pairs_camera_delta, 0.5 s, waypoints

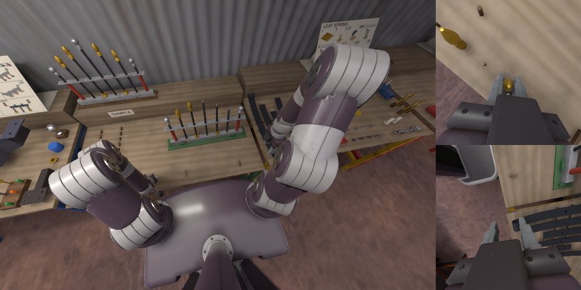R 248 9 712, 0 49 87, -18 -86 48, 46. L -411 210 883, -36 8 93, 74 -59 33, 24. Base. Camera 903, 0 -48 -87

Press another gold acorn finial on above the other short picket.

R: position x=+0 y=+0 z=+0 | L: position x=+42 y=-72 z=-99 rotation rx=+0.3 ry=+3.8 rz=+6.9 grip=-24 | base forward=+0 left=+0 turn_left=+0.0
